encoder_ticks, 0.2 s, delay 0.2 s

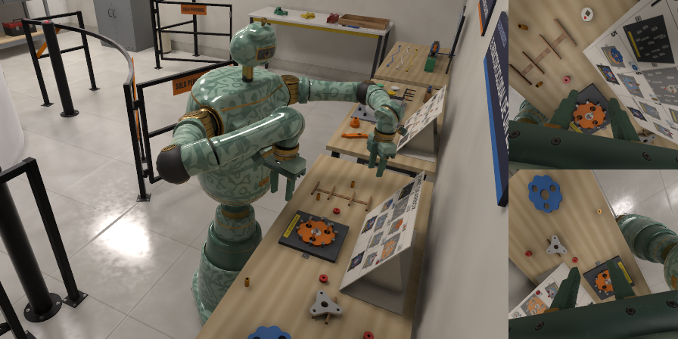R joints 112 55 -83 114 -121 132 106, 403 -253 348, 1 0 -100, -100 6 -1, 42. L joints 98 38 -84 95 -128 120 70, 494 186 258, 0 -1 -100, 81 -59 1, 46. Torso joints 382. Base. Camera 877 -963 968, -53 65 -54, 76 65 4
3320,2677,1105,3342,666,3554,3254,42,3158,2482,1096,3129,592,3413,2844,46,382,0,0,2048

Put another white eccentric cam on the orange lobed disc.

3320,2676,1105,3342,666,3554,3254,42,3253,2555,1049,2997,601,3474,2715,46,382,0,0,2048
